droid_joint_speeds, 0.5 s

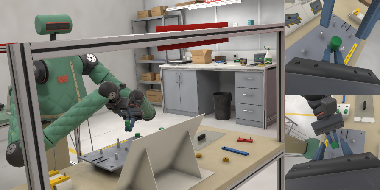R joints 41 35 -31 113 -87 93 -43, 683 -105 231, -15 68 -72, 98 21 0, 48. L joints 38 27 -49 118 -123 67 -8, 682 -90 149, 24 -73 -64, -95 -31 -1, 12. Torso joints 754. Base. Camera 1702 -1301 616, -59 78 -18, 80 59 -8

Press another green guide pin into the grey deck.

[-0.04, 0.00, -0.03, -0.02, -0.04, -0.03, -0.04, 0.56, 0.00, 0.00, 0.00, 0.00, 0.00, 0.00, 0.00, 1.00, 0.000, 0.000, 0.000, 0.000]
